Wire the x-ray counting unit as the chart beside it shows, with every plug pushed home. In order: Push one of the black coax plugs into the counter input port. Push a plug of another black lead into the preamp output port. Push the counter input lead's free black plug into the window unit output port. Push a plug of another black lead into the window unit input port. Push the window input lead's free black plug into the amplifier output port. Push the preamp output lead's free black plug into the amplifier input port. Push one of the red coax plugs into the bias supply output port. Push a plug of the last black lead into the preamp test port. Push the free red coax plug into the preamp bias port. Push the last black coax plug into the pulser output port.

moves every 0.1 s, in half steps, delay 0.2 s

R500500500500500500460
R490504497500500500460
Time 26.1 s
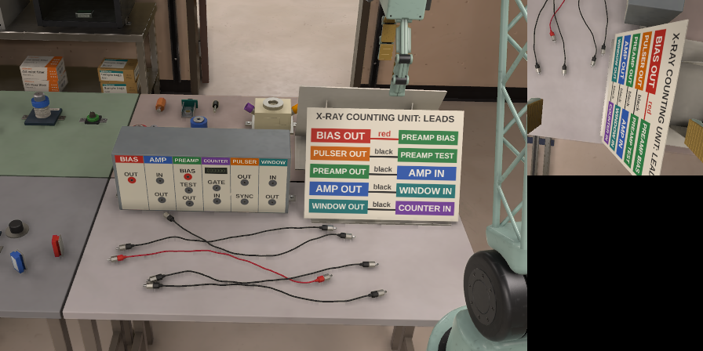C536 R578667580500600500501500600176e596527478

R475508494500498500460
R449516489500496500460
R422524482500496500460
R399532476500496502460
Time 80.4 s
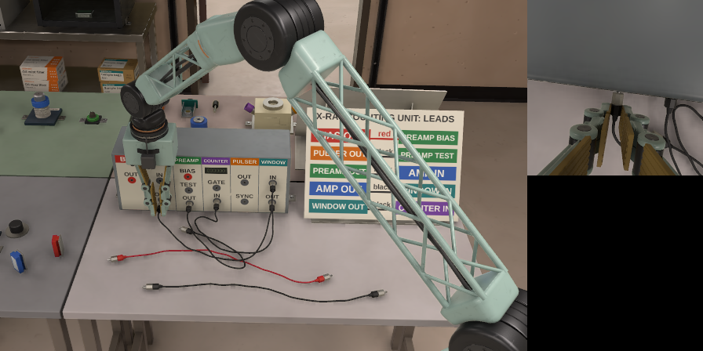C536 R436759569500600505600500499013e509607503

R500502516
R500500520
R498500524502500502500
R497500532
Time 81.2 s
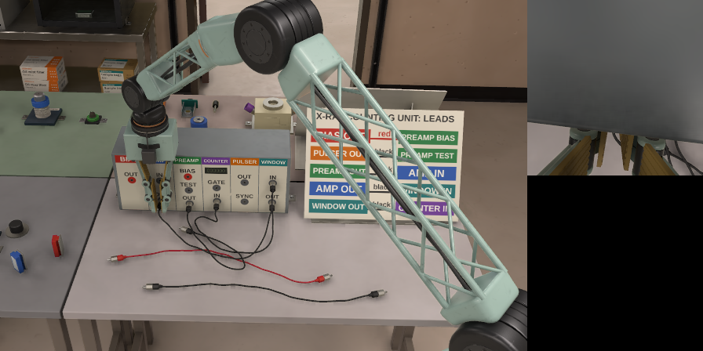C536 R436759574501600502600499499013e509611507

R498502496
R499500494
hold
hold
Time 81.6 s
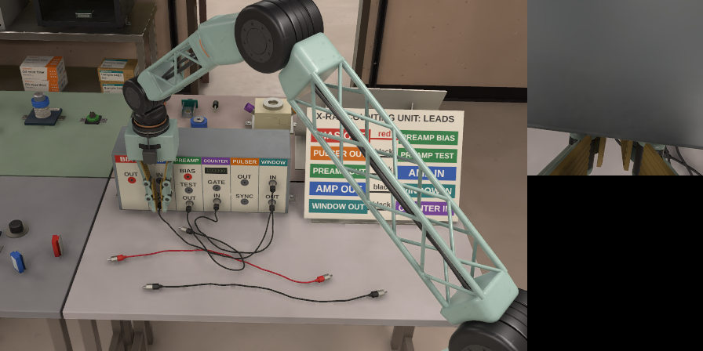C536 R436759574499600505600501499013e510608505

R502498500500500498515
hold
hold
hold
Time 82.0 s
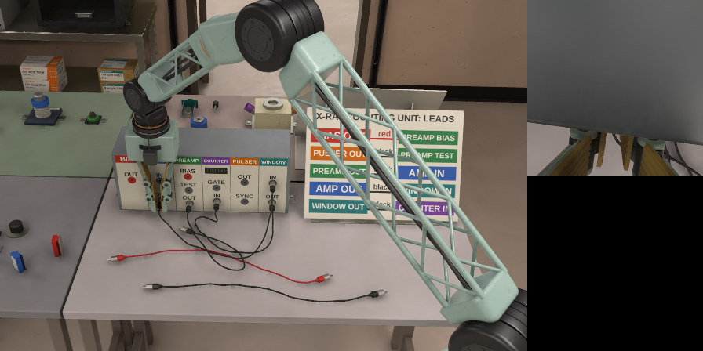C536 R436759574500600505600500499013e509609505

hold
hold
hold
R500492500
R500484500
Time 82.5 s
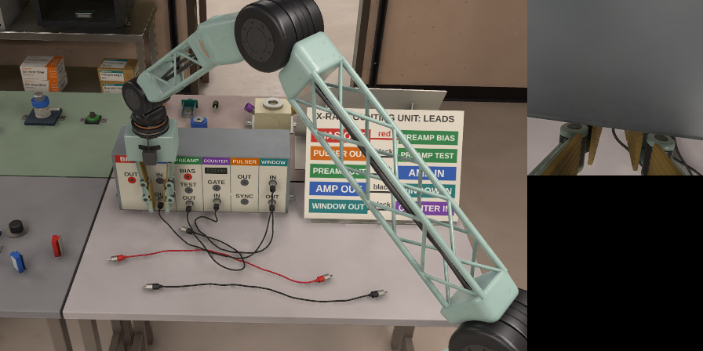C536 R436759573500600505600500499028e509608505

R502476498
R503476494500498500500
R507476491500490500500
R511478489500478500500
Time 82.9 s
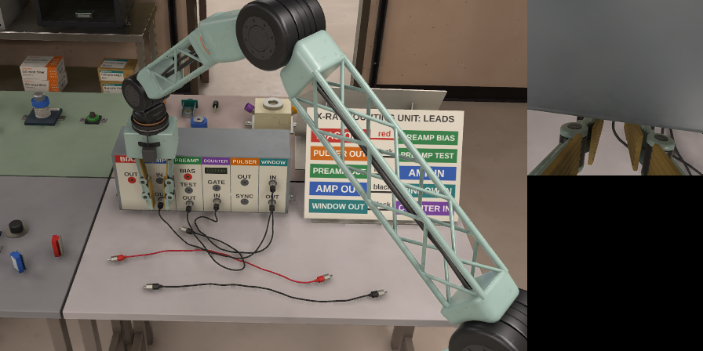C536 R436756573500600505600500499028e510607504

R515484488500464498500
R519490488502450498500
R521498488502440498500
R523498488502436498486
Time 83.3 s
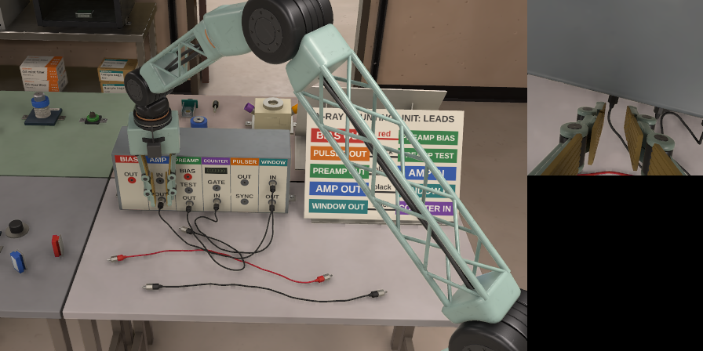C536 R439751571499600505598500520028e514601501

R521504488500436498500
R523508488500436498500
R521508490502438500500
R521510490502440500500
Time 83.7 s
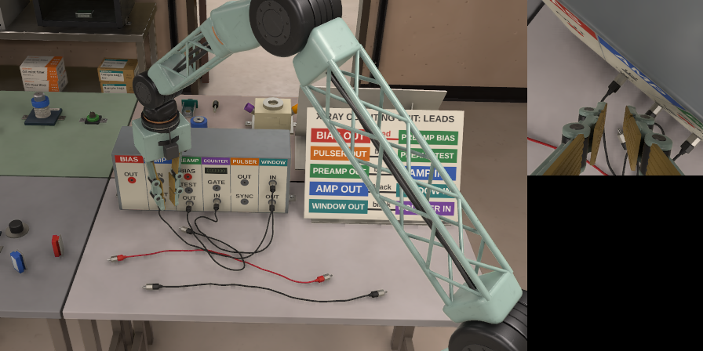C536 R443752568498600506582498557019e516598500

R517514492502450500500
R513520493500464500500
R510520495500480500500
R504520498500490498500
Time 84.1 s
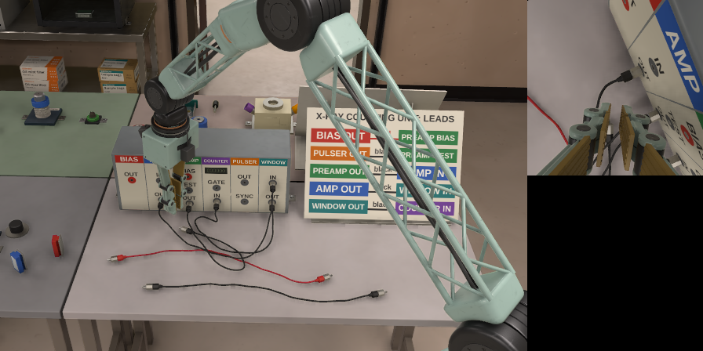C536 R447755566495600506548497588014e519596499

hold
hold
R502498500
hold
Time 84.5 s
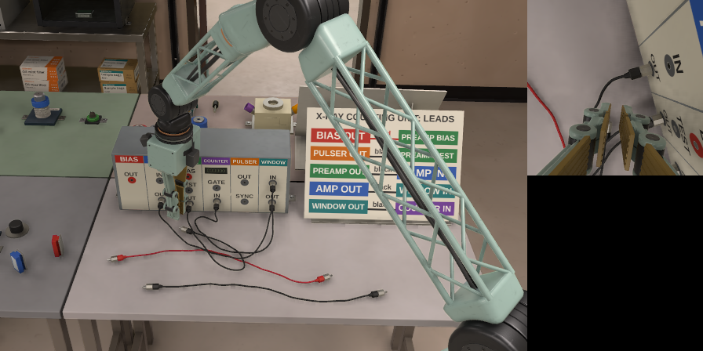C536 R448758565495600506541497591014e518597500

R500502502
R500506502
R500512500500502500500
R500520500
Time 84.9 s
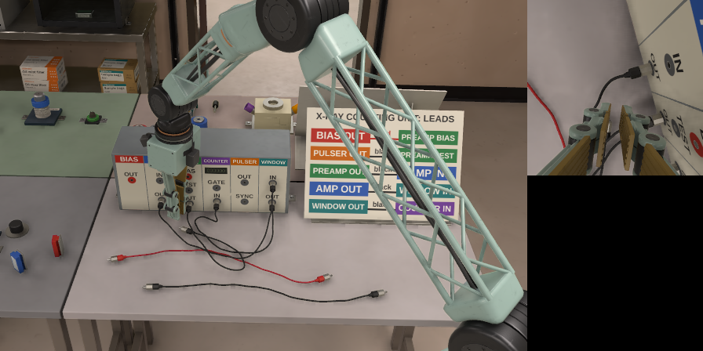C536 R448758566495600506542497591014e518597500

R500524500498502500509
R500524500498500500500
R500520498
R499516492
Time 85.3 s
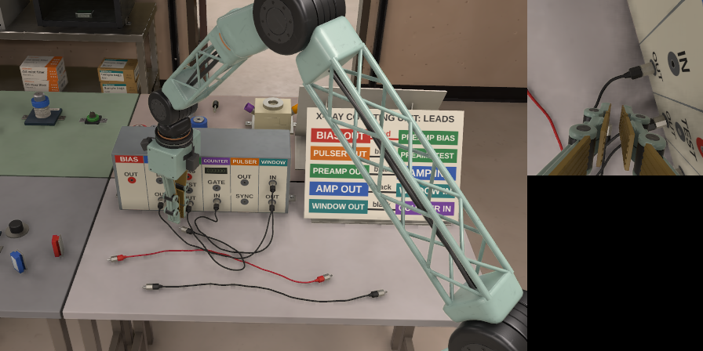C536 R448762566496600505543497590017e517600502

R499514490
R499512490
R503512492498500500500
R509508493
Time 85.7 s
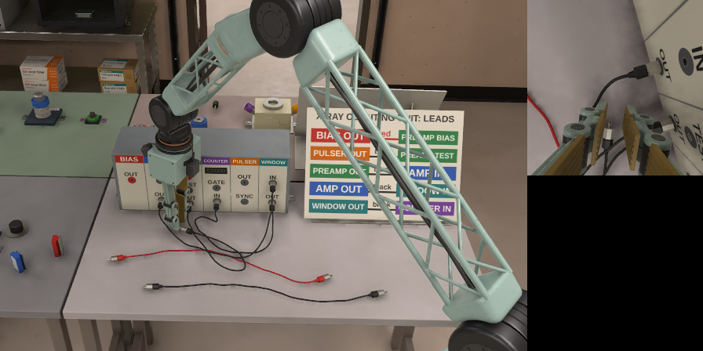C536 R448765564495600505542498591023e515601502

R516504494
R519502492498500500500
R523502490
R525502489
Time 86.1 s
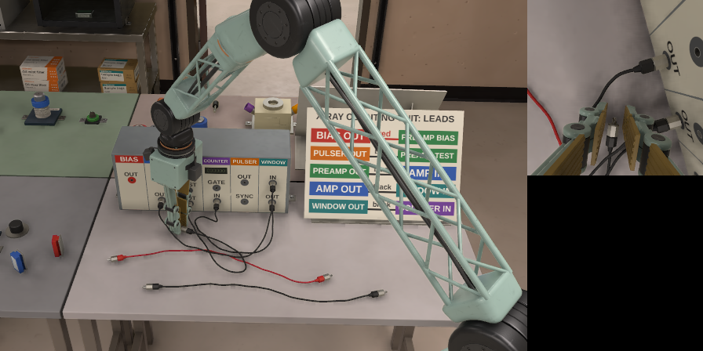C536 R450767563495600504542498591024e517600502

R523500490
R519500492498500498500
R515498492
R510500497
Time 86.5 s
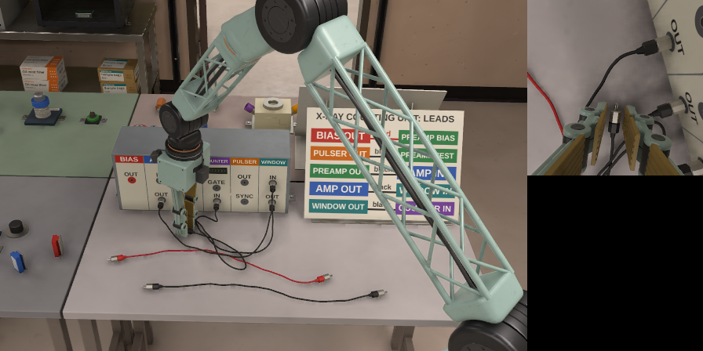C536 R454767561495600503542499591024e518598502

R506500497
hold
R502500500
R500500500498500500500
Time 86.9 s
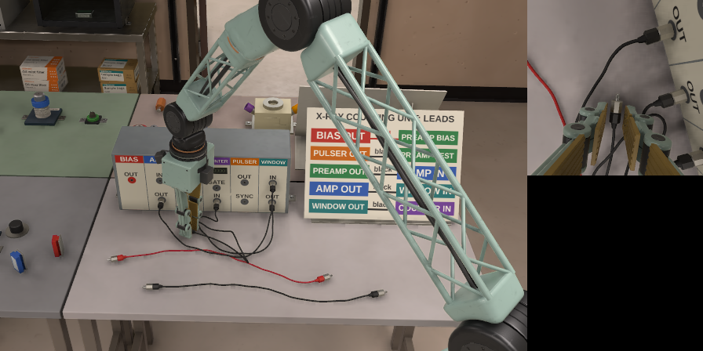C536 R457767560495600503542499591024e519597501

hold
hold
hold
hold
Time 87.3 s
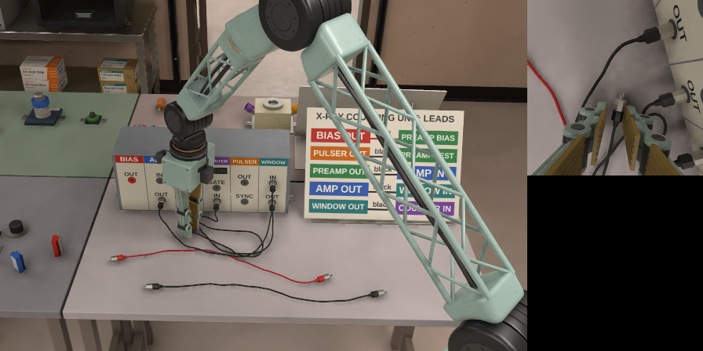C536 R457767560495600502542500591024e520597502

hold
hold
R502500500500500500477
hold
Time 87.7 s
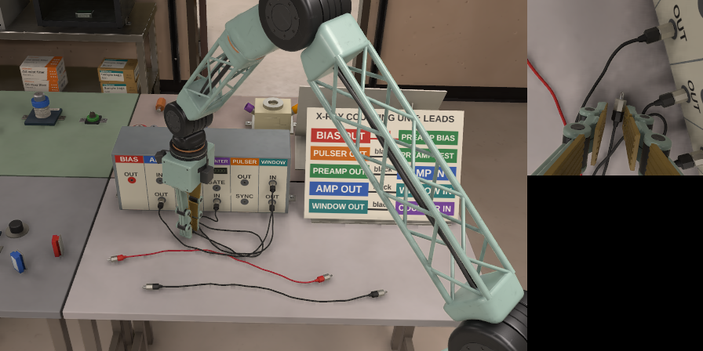C536 R457767560495600502542500591024e520597502

R500500500
hold
hold
hold
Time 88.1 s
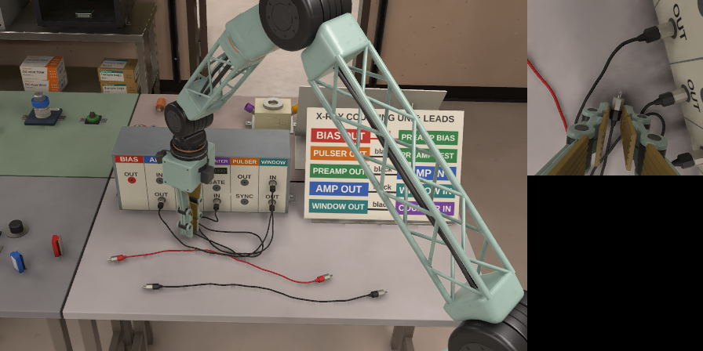C536 R457767560495600502542500591014e520597502

hold
R500490500
R500476498
R497460492500504500500
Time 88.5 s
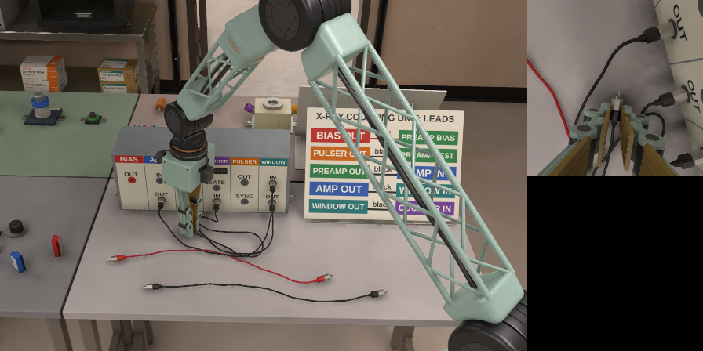C536 R457767560495600502542500591013e520597502

R493452487500508500500
R486450483500518498500
R482450482500532498500
R474456481500548498500
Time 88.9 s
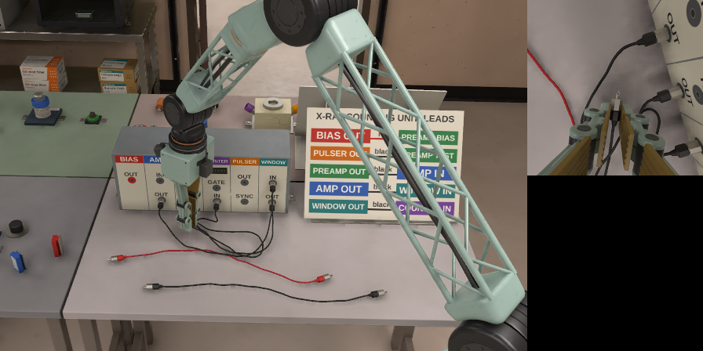C536 R456758558495600503546500589013e522592497

R468456485500560500500
R463460492500566500500
R460466500498568500500
R457472512498568500500
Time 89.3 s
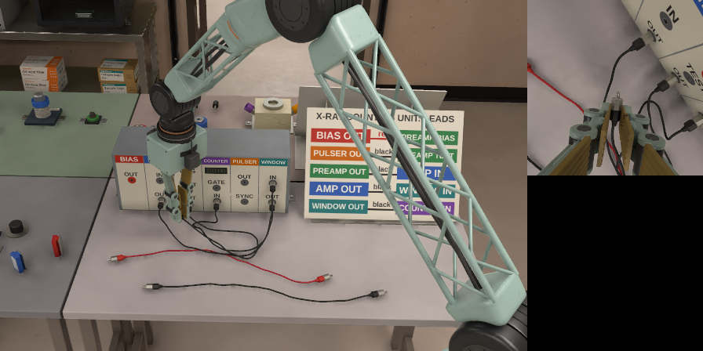C536 R451750555497600504571499570013e522589492

R456480524500566502500
R459484534500560502500
R466490542502550502500
R475498549502534502500
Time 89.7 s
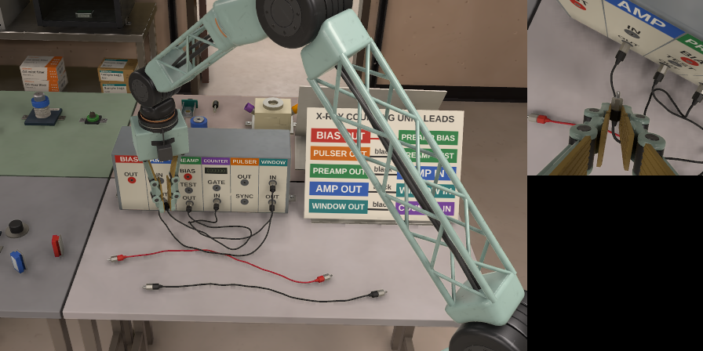C536 R442744557499600504596499527013e518592492

R481502552502520502500
R489502547
R494504537
R500502520
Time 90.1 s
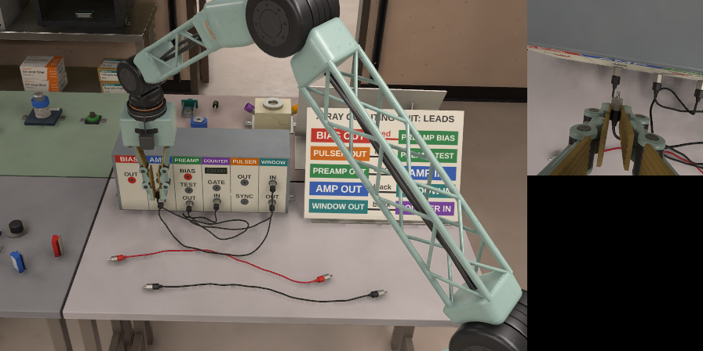C536 R436742568501600504600499499013e514600498

hold
hold
hold
R498500504
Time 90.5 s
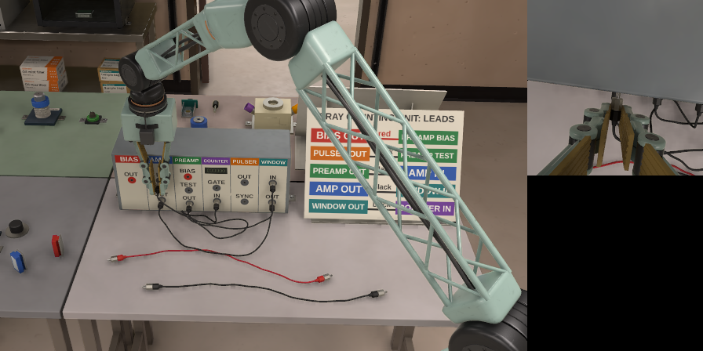C536 R436743571500600505600500499013e514600500

R497500510
R497500514
R499500514
R502500518
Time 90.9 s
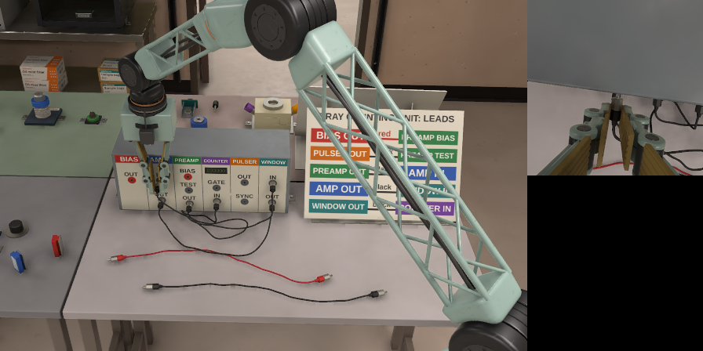C536 R436743573500600505600500500013e513601501

R501500526
R499500532
R498500536
R497500534
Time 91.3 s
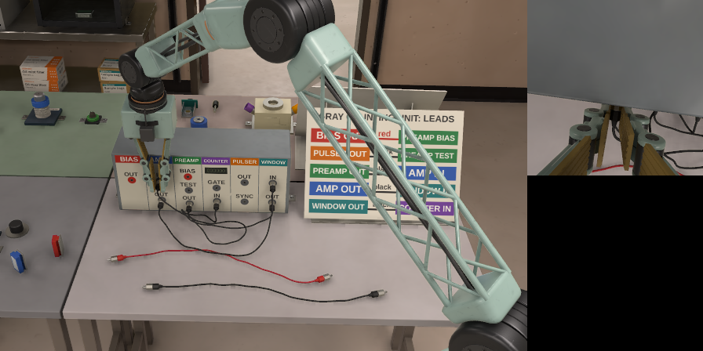C536 R436743575501600503600499500013e513604503

hold
R497500510
R497500494
R499500492
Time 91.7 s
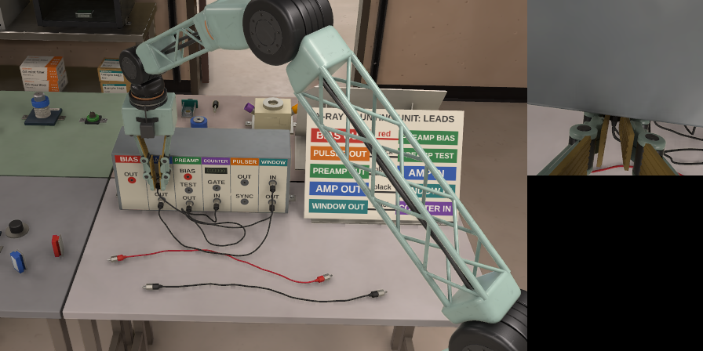C536 R436743576501600502600499499013e513605504

hold
hold
R502498498500502498514
hold
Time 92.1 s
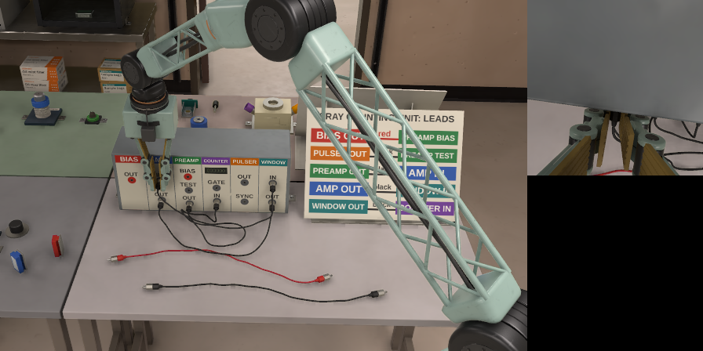C536 R436743576500600506600500500013e514602502

hold
hold
R500500500
hold
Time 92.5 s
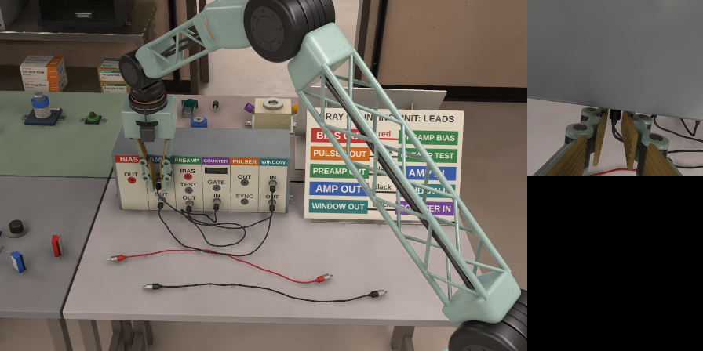C536 R436743575500600506600500499027e513602501

R500498500
R504486498
R513474493
R540466476
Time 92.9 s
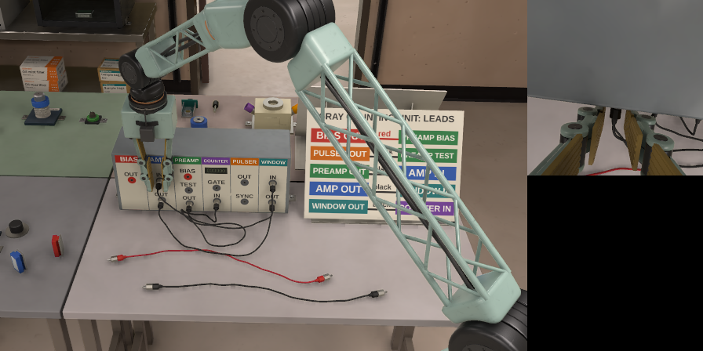C536 R436743575500600505600500499028e513602501

R568472459
R591482449498506500500
R601496444498514500500
R607506443498524498500
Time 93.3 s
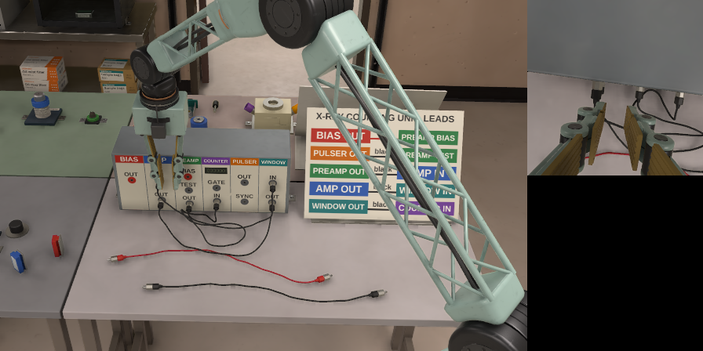C536 R448736567500600506600501498028e523590495

R607510441498530498500
R605514443498536496500
R605516443496540496500
R605518445496540496500
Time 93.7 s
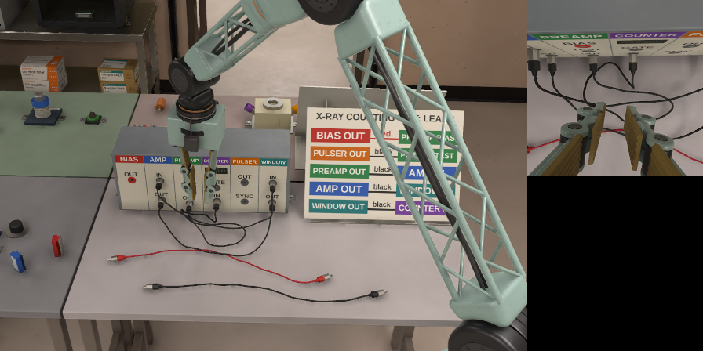C536 R471738555499600507597502477028e536578487

R607520445496540496500
R603522445498540496500
R605524445498540496500
R605524445496540496500
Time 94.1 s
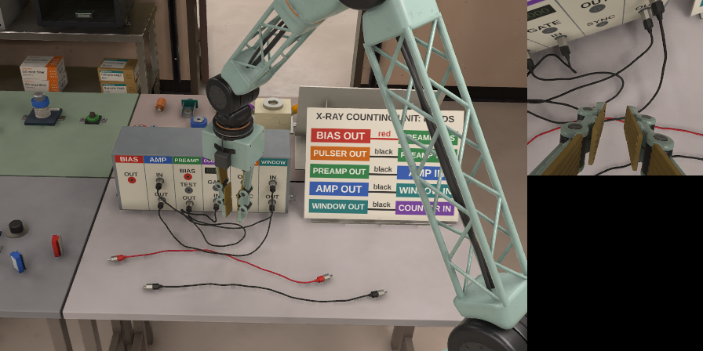C536 R490742544500600506588502453028e544572483

R605524445496540496500
R603528447497542494500
R601530446497540494500
R601532448498538496500
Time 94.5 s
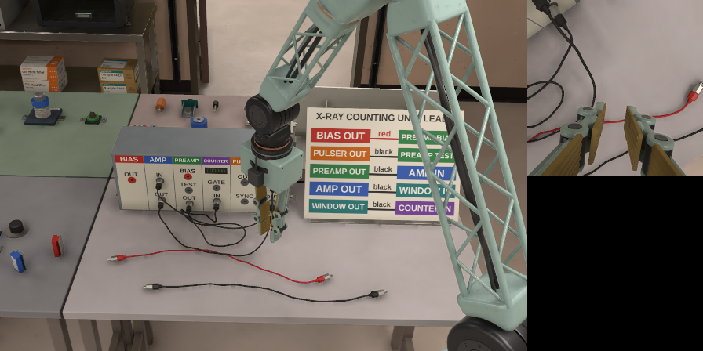C536 R512747533501600505571502430028e554566479

R597534450498536496500
R584536455498532496500
R565538465498524496500
R540532480498514496500
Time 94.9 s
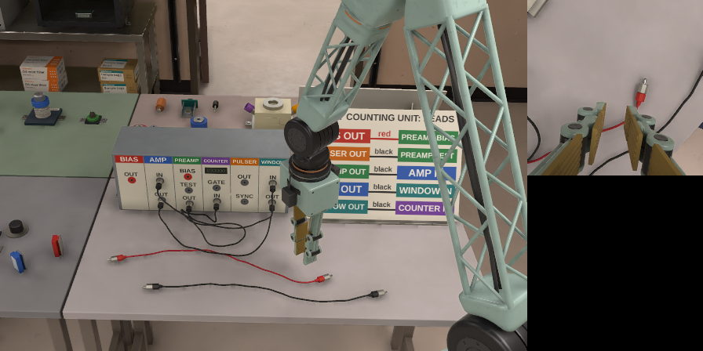C536 R532754521503600503549502413028e561563478

R519524490
R506512495
R500504500
hold
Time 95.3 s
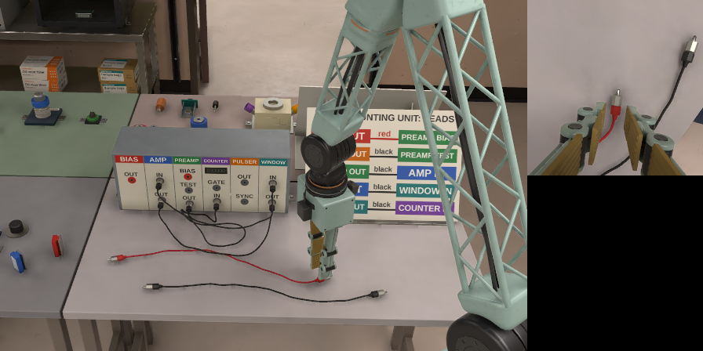C536 R540760517504600502542501409028e561565482

hold
R500510500
R500518500
R500524500
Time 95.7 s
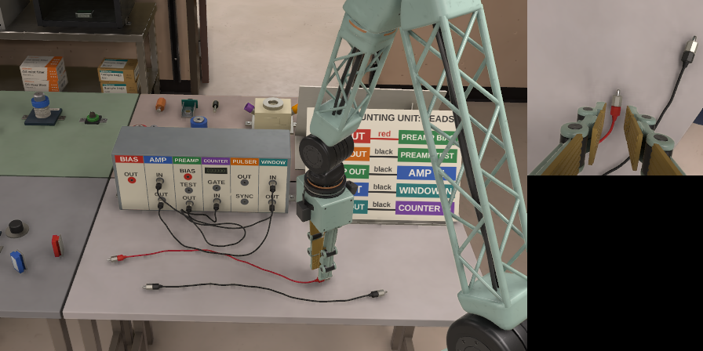C536 R540761517504600502542500409028e560566483

R500524500
R500524500
R500520500500500500473
R500510500
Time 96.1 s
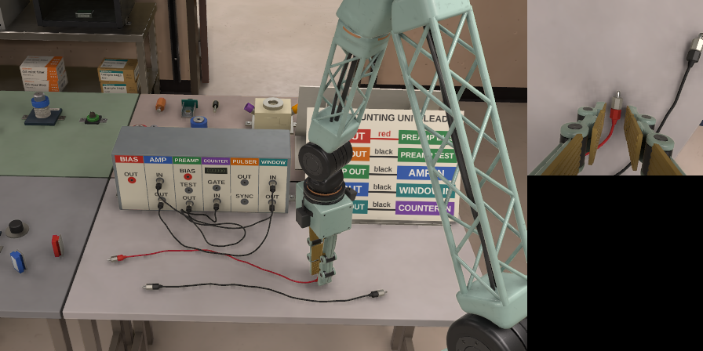C536 R540765517505600502542500409028e557568486

hold
hold
hold
hold
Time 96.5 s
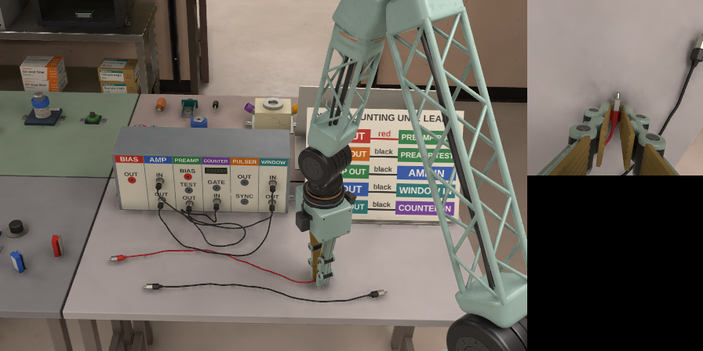C536 R540767517504600502542500409014e556570489

R500496500
R498484500
R492466503
R473440509500498500500
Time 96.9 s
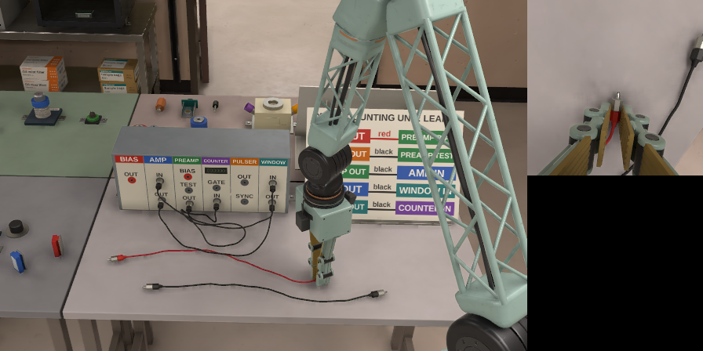C536 R539766518504600502542500409013e556569487

R449422517500496500500
R424420528500488498500
R403434536498480500500
R388446541498472500500
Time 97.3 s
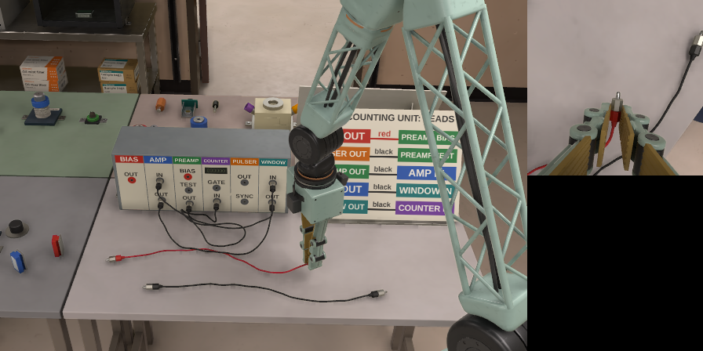C536 R532753520505600503544501410013e560564479

R384456544500466502500
R382464544500464504500
R382472544500464504500
R378476544500464504500
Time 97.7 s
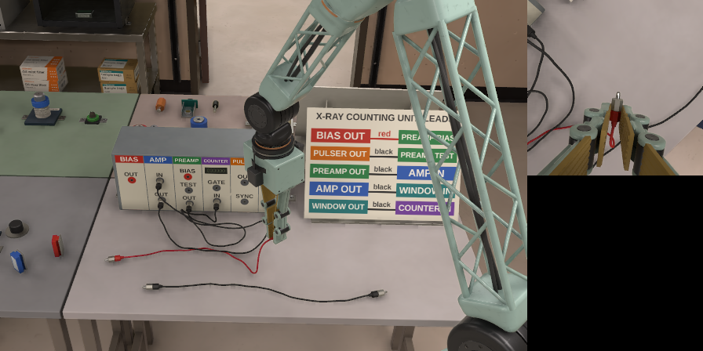C536 R507741530506600503564498423013e553565474

R378480544500464504500
R378482546502462504500
R378484548503462506500
R376488549503464506500
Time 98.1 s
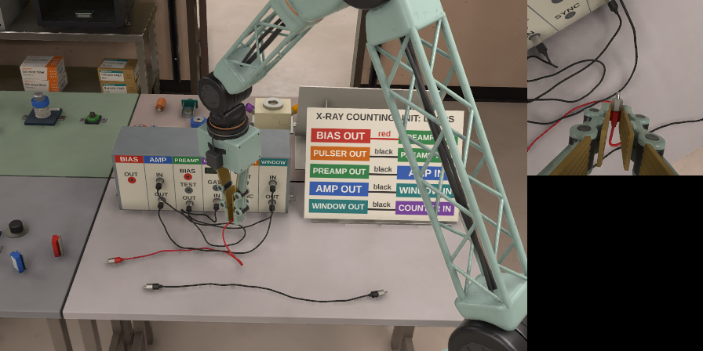C536 R482736540505600503582498443013e541571478

R376492549501464506500
R376496549500462504500
R378500548502464504500
R378502550503464506500
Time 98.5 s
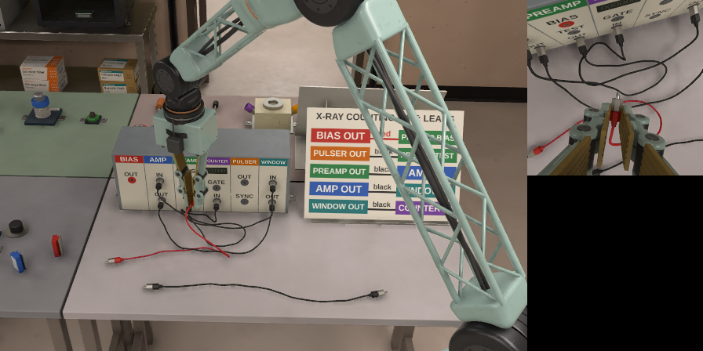C536 R456733550504600503594498467013e527581485

R379508552503464506500
R383516554503470506500
R391526555503476506500
R413536553503484506500
